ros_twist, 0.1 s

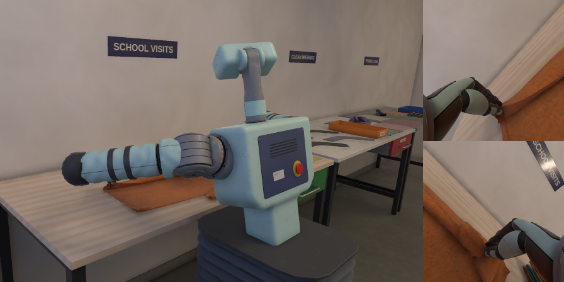R 549 -166 852, 39 -7 -92, 90 -17 40, 0, tips 11 31 106, 17 42 105, 4 44 106. L 617 173 840, 42 0 -91, -91 1 -42, 0, tips 12 -32 106, 18 -42 106, 4 -42 107. Base. Camera -557 851 1336, 67 -70 -24, -71 -70 5

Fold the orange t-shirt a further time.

right_twist: {linear: {x: -0.034, y: -0.002, z: -0.057}, angular: {x: -0.02, y: -0.02, z: -0.07}}
right_gripper: {position: 0.000}
right_thumb: {thumb_x: 0.000, thumb_y: 0.000, thumb_z: 0.000}
right_index: {index_x: 0.000, index_y: 0.000, index_z: 0.000}
right_middle: {middle_x: 0.000, middle_y: 0.000, middle_z: 0.000}
left_twist: {linear: {x: -0.020, y: 0.001, z: -0.029}, angular: {x: 0.00, y: -0.05, z: 0.00}}
left_gripper: {position: 0.000}
left_thumb: {thumb_x: 0.000, thumb_y: 0.000, thumb_z: 0.000}
left_index: {index_x: 0.000, index_y: 0.000, index_z: 0.000}
left_middle: {middle_x: 0.000, middle_y: 0.000, middle_z: 0.000}
cmd_vel: {linear: {x: 0.000, y: 0.000}, angular: {z: 0.00}}
